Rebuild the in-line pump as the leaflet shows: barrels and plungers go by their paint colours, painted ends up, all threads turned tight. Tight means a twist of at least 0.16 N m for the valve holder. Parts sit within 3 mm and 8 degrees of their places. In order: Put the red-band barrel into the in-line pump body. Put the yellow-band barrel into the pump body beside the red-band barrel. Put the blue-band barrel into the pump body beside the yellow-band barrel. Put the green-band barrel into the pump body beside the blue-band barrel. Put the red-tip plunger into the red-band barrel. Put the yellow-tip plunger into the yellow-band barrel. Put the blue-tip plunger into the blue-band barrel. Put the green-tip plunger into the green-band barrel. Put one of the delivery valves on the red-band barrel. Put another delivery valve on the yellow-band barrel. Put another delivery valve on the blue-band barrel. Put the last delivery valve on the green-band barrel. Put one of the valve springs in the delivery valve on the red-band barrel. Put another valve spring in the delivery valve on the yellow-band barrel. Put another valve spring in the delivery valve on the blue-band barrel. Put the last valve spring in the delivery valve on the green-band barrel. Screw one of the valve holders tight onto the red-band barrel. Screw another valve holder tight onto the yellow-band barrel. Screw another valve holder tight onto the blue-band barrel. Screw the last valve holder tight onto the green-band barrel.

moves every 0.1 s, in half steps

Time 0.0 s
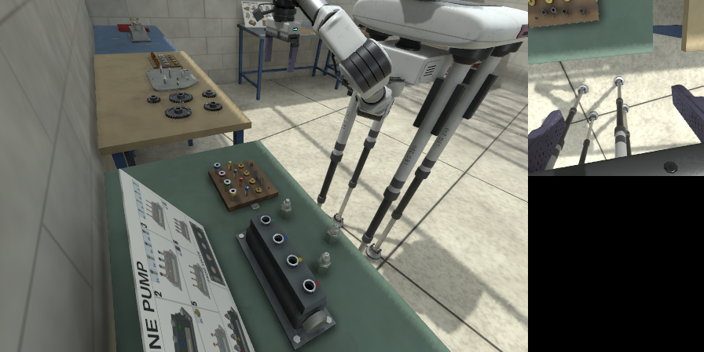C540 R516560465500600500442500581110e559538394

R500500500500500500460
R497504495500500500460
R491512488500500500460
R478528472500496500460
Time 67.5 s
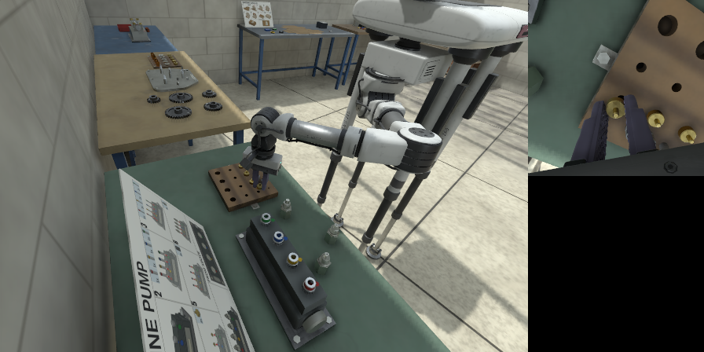C540 R507634396499600499406500533018e593573369

R522436421
R525444409
R526452403
R529458400
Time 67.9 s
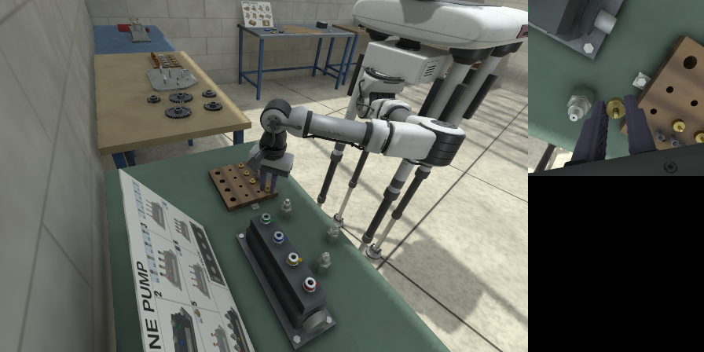C540 R512623380499600499406500533018e602568369

R529460398
R528464398
R528468398
R530470396
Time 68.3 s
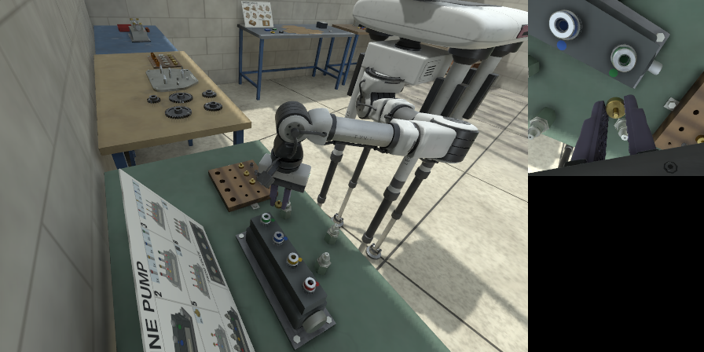C540 R519614358499600500406499534018e608566370

R530472394
R530476394
R528480394
R528486396
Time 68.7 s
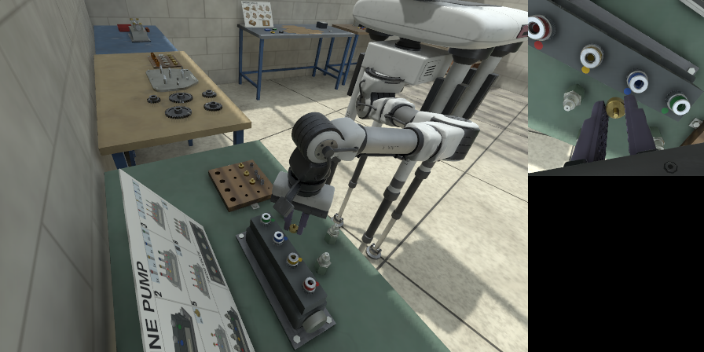C540 R526607332499600500406499534018e607564370

R528490396
R525498407
R521510425
R514520448
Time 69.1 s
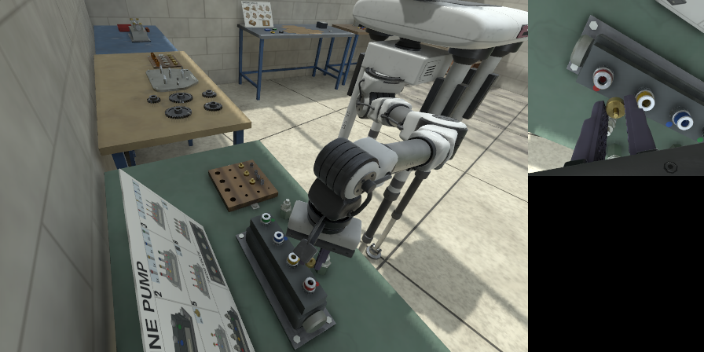C540 R532607312499600500406499534018e600565370

R504522474
R500518492
hold
hold
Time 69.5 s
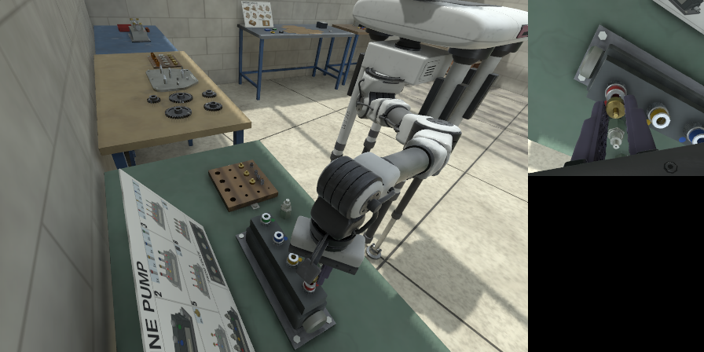C540 R533610309499600499406499534018e599567369

R500500502
hold
hold
R500510500
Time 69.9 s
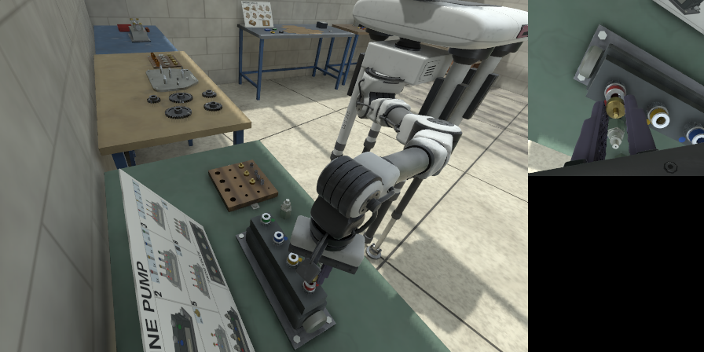C540 R533610309499600499406499534018e599567369

R500520500
R500520500
R500514500
R502508500
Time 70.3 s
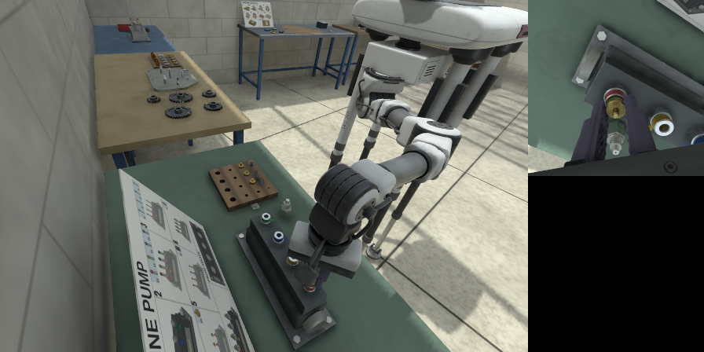C540 R533614309499600499406500534018e599569369

hold
hold
R500500502500500498515
hold
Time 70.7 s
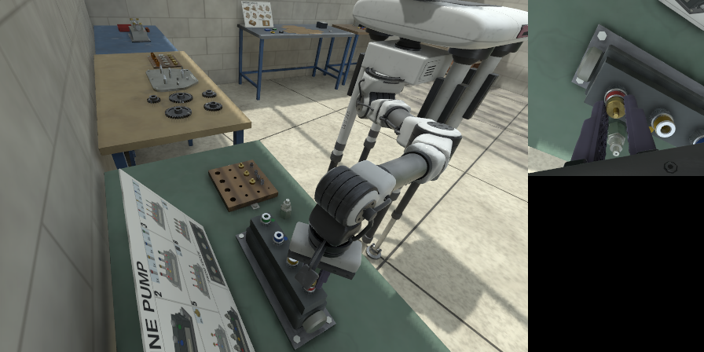C540 R533614309499600499406500533018e600569369

hold
R500500500
hold
hold
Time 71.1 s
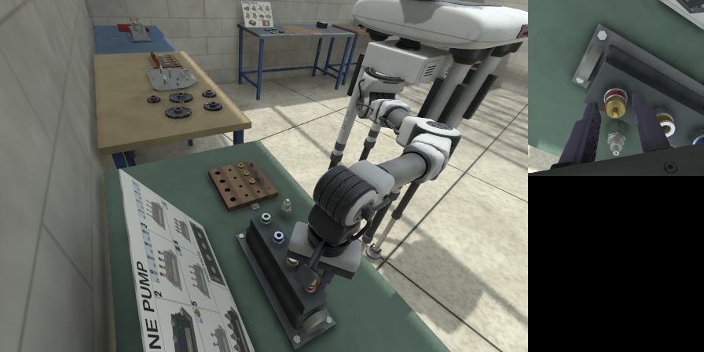C540 R533614309500600499406500534033e599569369

R500498500
R500488500
R499476504
R494468517
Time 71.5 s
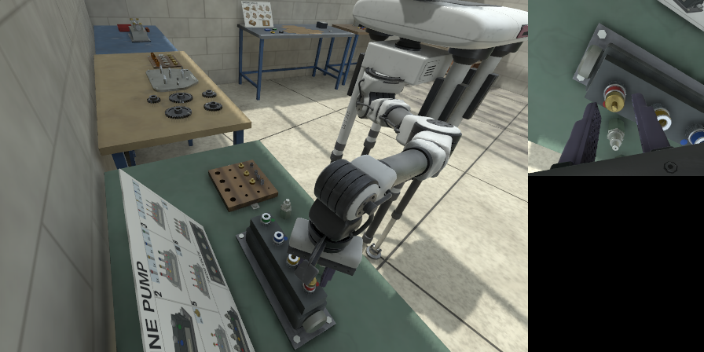C540 R533611310500600499406500534033e599568369

R488468536500502500500
R481478565500506500500
R473490590500512500500
R469498602502514500500
